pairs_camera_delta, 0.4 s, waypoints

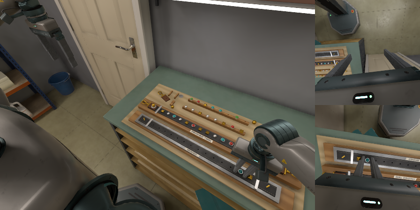R 315 249 573, 8 67 74, -82 -38 43, 22. L -412 -197 669, 8 67 74, -86 -33 40, 128. Base. Camera 666, -8 -66 -74

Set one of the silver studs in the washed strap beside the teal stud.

R: position x=-7 y=-56 z=+13 rotation rx=+0.1 ry=+0.0 rz=+0.0 grip=+3 | L: position x=+0 y=+0 z=+0 rotation rx=+0.0 ry=+0.1 rz=-0.1 | base forward=+0 left=+0 turn_left=+0.0
